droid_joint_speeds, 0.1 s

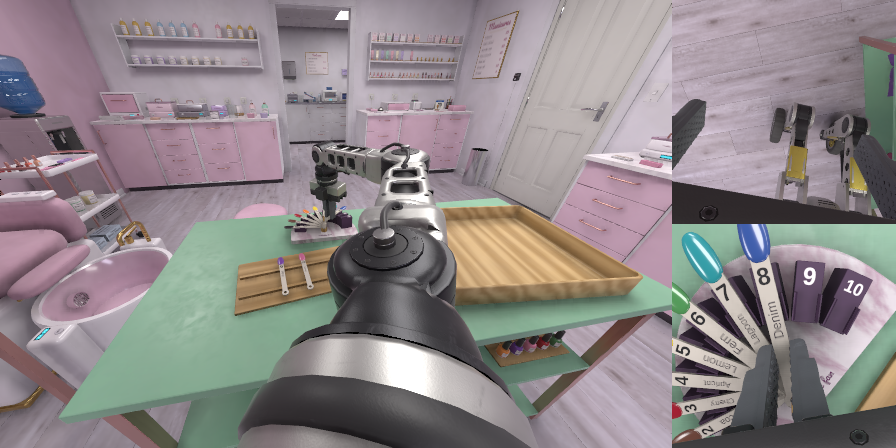R joints 78 96 -83 58 88 -84 74, 248 -732 66, -4 -10 -99, -94 35 0, 11. L joints 147 38 -126 79 -50 103 -149, 440 260 354, 0 0 -100, 0 -100 0, 110. Torso joints 275. Base. Head -76 31. Camera 62 -87 432, 21 -83 -52, -97 -25 0

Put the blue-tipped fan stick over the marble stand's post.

[0.00, 0.00, 0.00, 0.00, 0.00, 0.00, 0.00, 0.81, 0.00, 0.00, 0.00, 0.00, 0.00, 0.00, 0.00, 0.00, 0.000, 0.000, 0.000, 0.00, 0.00, 0.00]
